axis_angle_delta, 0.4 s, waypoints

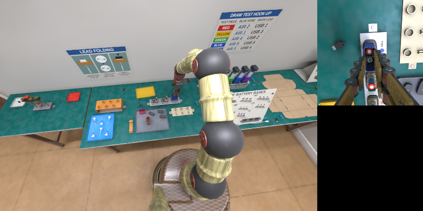R 653 51 100, 0 0 -100, -99 -12 0, 16. Base. Camera 47 193 930, 51 0 -86, 1 -100 0

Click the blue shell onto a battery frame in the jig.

position: 0.0 0.0 -0.8
base: 0.0 0.0 0.0
